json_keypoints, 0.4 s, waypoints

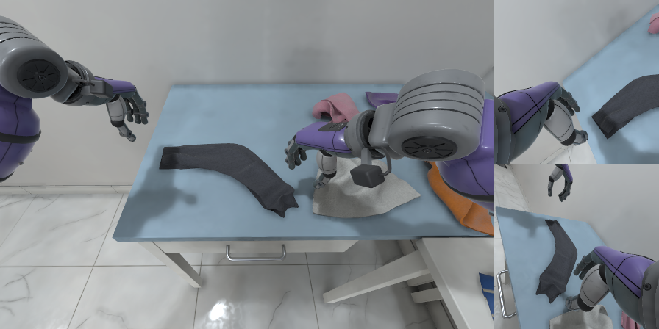R 416 -115 932, -1 0 -100, 81 59 -1, 46, tips 15 17 124, 21 77 125, 4 77 125, -12 77 121. L 526 244 953, 0 0 -100, -100 9 0, 40, tips 15 -19 124, 21 -74 126, 4 -75 125, -13 -75 121. Base. Head 0 52. Camera 174 0 1264, 62 0 -78, 0 -100 0
{"right": {"points": [416.4, -114.2, 1052.4, 389.3, -134.0, 932.6, 442.4, -95.4, 932.2], "thumb": [14.7, 16.5, 124.0], "index": [20.8, 77.3, 125.3], "middle": [4.0, 77.0, 125.3], "ring": [-12.4, 77.4, 121.2]}, "left": {"points": [526.7, 244.3, 1073.1, 496.3, 247.0, 953.2, 556.5, 241.7, 953.0], "thumb": [15.2, -18.9, 124.3], "index": [20.7, -74.2, 125.6], "middle": [4.2, -74.6, 125.3], "ring": [-12.6, -74.6, 121.5]}, "base": [0.0, 0.0, 0.000], "head": [-0.002, 0.902]}

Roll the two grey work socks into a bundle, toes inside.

{"right": {"points": [410.8, -87.1, 992.6, 384.4, -107.5, 872.6, 437.3, -67.8, 872.5], "thumb": [14.8, 16.1, 124.0], "index": [20.8, 77.5, 125.3], "middle": [4.0, 77.2, 125.3], "ring": [-12.4, 77.7, 121.2]}, "left": {"points": [526.7, 244.3, 1073.1, 495.9, 247.0, 953.2, 557.0, 241.7, 953.0], "thumb": [15.4, -19.0, 124.4], "index": [20.1, -74.3, 125.8], "middle": [4.2, -74.5, 125.3]}, "head": [-0.002, 0.901]}
